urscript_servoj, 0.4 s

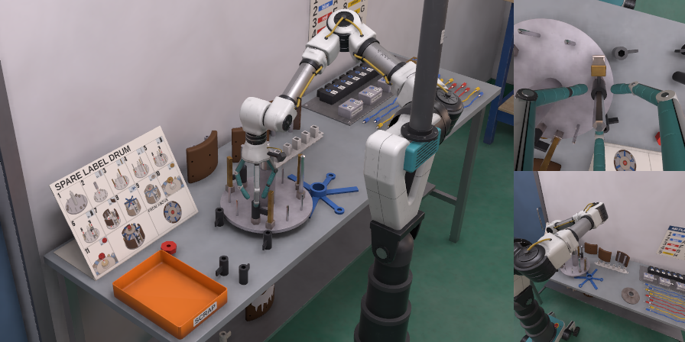R joints 109 17 -115 119 96 -64 25, 446 48 131, -1 1 -100, 30 95 0, 40, tips 0 -27 199, 23 14 199, -23 13 199. Torso joints 400. Base. Camera -708 1463 1463, 52 -64 -56, -77 -63 1
servoj([1.9042, 0.2885, -2.0153, 2.0823, 1.6835, -1.1198, 0.4323])
rq_move(196)
set_thumb([0.000, -0.027, 0.199])
set_index([0.023, 0.014, 0.199])
set_middle([-0.023, 0.013, 0.199])
set_torso([0.400])
set_base([0.000, 0.000, 0.0000])

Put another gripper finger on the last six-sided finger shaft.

servoj([2.0260, 0.3156, -1.8981, 2.0800, 1.8659, -1.2182, 0.3802])
rq_move(187)
set_thumb([0.000, -0.030, 0.199])
set_index([0.026, 0.015, 0.199])
set_middle([-0.026, 0.015, 0.199])
